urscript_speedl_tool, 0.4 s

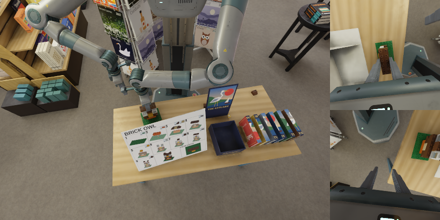R -311 781 571, 0 100 0, 31 0 -95, 52. L -146 764 428, 0 100 0, -31 0 95, 31. Base. Camera 910, -5 88 47, 100 5 0

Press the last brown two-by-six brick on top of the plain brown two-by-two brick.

speedl(in_tool([0.001, 0.000, 0.000, 0.00, 0.00, 0.00]), a=5) # right
rq_move(152) # right
speedl(in_tool([-0.001, 0.001, 0.015, 0.00, 0.00, 0.00]), a=5) # left
rq_move(255) # left
set_base([0.000, 0.000, 0.000])
